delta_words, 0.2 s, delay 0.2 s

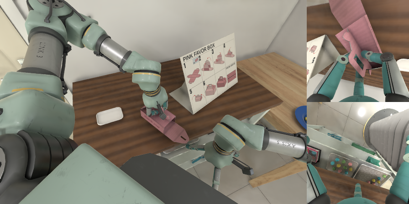R 224 569 170, 6 100 -5, -96 4 -29, 142, tips 0 -108 127, 95 55 129, -92 53 133. L 24 472 371, 19 96 20, -65 28 -71, 4, tips 0 17 143, 5 4 147, -5 4 147. Base. Head 33 49. Camera 591, 0 75 66, 100 0 0

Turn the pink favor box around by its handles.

R left 8 down 1 away 7 tipaway 0t500499500i500500500m495502495 L left 1 down 11 tipaway 0 open 24t500489495i470510477m530511476 B500500500 E500500
